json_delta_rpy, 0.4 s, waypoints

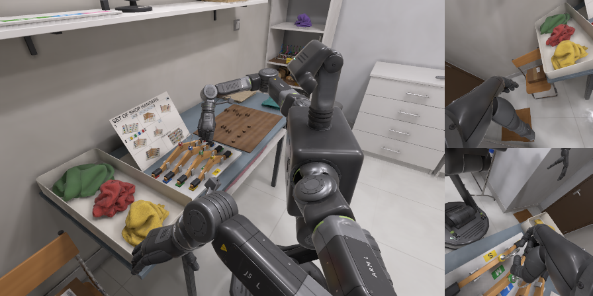R 405 -262 193, 0 0 -100, -13 99 0, 10, tips 17 29 106, 18 64 108, 7 43 74, -10 40 66, -21 39 59. L 355 381 294, 0 0 -100, -100 0 0, 96, tips 15 12 123, 21 -106 124, 4 -106 125, -13 -107 122, -28 -104 102. Base. Camera 186 653 806, 15 -81 -57, -98 -18 0

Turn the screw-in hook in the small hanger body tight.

{"right": {"position": {"x": 1.0, "y": -0.3, "z": -23.0}, "rotation": {"roll": -0.2, "pitch": 0.1, "yaw": -12.8}, "thumb": {"thumb_x": 0.7, "thumb_y": 0.0, "thumb_z": 0.1}, "index": {"index_x": 0.0, "index_y": -0.2, "index_z": -0.1}, "middle": {"middle_x": 0.0, "middle_y": 0.1, "middle_z": -0.5}, "little": {"little_x": -0.3, "little_y": 0.5, "little_z": -0.7}}, "left": {"position": {"x": 0.8, "y": 0.7, "z": -0.8}, "rotation": {"roll": 0.1, "pitch": 0.0, "yaw": 0.0}}, "base": {"forward": 0.2, "left": 0.8, "turn_left": 0.0}}
